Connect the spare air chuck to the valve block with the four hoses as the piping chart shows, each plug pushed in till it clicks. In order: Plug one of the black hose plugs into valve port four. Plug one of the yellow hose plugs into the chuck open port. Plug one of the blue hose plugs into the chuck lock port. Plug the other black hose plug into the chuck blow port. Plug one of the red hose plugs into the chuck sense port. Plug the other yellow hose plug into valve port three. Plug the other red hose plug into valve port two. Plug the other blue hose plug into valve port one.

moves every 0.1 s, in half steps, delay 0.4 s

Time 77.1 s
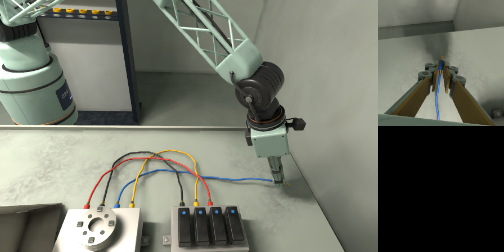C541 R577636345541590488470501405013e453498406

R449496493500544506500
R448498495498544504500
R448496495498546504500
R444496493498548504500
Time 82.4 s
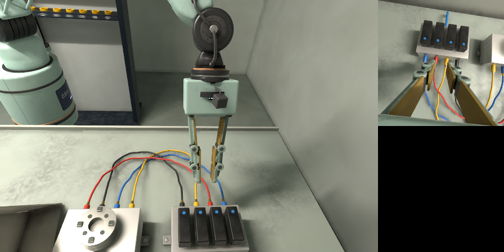C541 R514611333504590457400501494030e428459416

R469478503
R487490500
hold
hold
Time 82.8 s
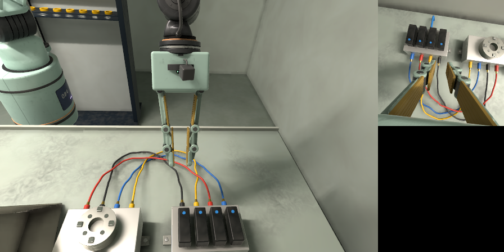C541 R500599335504590457400502494030e417449419

R500502500
hold
hold
hold
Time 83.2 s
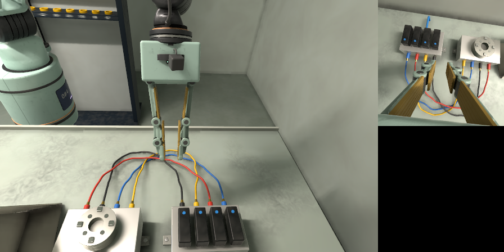C541 R496596336503591458400500495030e415446420

hold
hold
hold
hold
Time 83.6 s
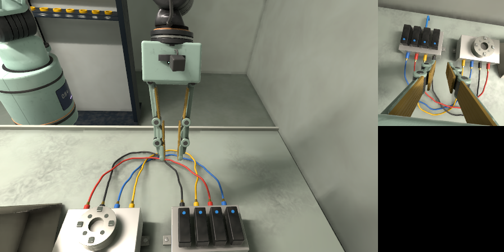C541 R495596336502591458400500495030e415447420

hold
hold
hold
hold
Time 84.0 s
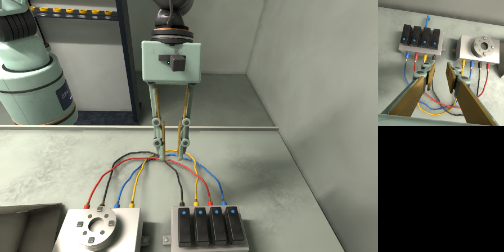C541 R495596336502591458400500495030e415447420

done
